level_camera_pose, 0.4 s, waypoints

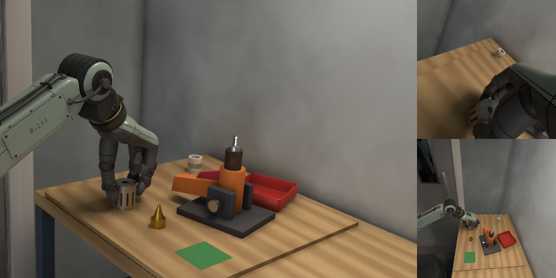R -130 403 979, 0 100 -1, 56 1 83, 42, tips 19 26 149, 31 86 150, 8 87 150, -14 51 67. Camera 450, 2 29 96, 100 -8 0
R467601495500600499556501583042t500500500i500500500m500500500r500500500

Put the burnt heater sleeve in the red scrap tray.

R467600495500600499556501583053t500493500i500505500m500505500r500498510
